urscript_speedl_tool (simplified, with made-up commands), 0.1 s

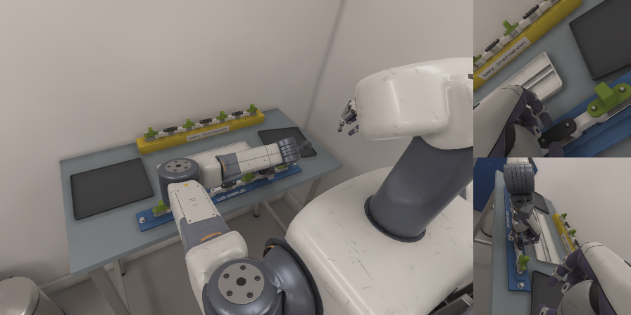R 421 511 742, -26 97 0, -97 -26 1, 15, tips 15 26 124, 15 67 125, 6 44 74, -10 40 66, -21 39 59. L 155 683 685, 4 100 2, 47 0 -88, 12, tips 18 -28 107, 18 -65 108, 7 -44 69, -10 -41 60, -22 -39 55. Base. Camera 712, 5 67 74, 100 -8 0

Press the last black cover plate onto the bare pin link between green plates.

right: speedl(in_tool([0.000, 0.000, 0.000, 0.00, 0.00, 0.00]), a=5)
right: rq_move(217)
right: set_thumb([0.000, 0.000, 0.000])
right: set_index([0.000, 0.000, 0.000])
right: set_middle([0.000, 0.000, 0.000])
right: set_ring([0.000, 0.000, 0.000])
right: set_little([0.000, 0.000, 0.000])
left: speedl(in_tool([0.011, 0.009, -0.012, -0.02, -0.09, 0.00]), a=5)
left: rq_move(224)
left: set_thumb([0.000, 0.000, 0.000])
left: set_index([0.000, 0.000, 0.000])
left: set_middle([0.000, 0.000, 0.000])
left: set_ring([0.000, 0.000, 0.000])
left: set_little([0.004, 0.010, 0.009])
set_base([0.000, 0.000, 0.00])
